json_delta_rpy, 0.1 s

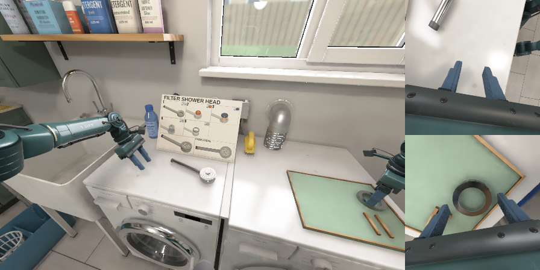R 443 -618 45, -1 -1 -100, 55 -84 0, 89. L 575 253 67, -11 -43 -89, -97 23 1, 40. Base. Camera 118 1 513, 84 1 -55, 1 -100 0

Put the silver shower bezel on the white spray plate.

{"right": {"position": {"x": -0.2, "y": 0.1, "z": -5.5}}}
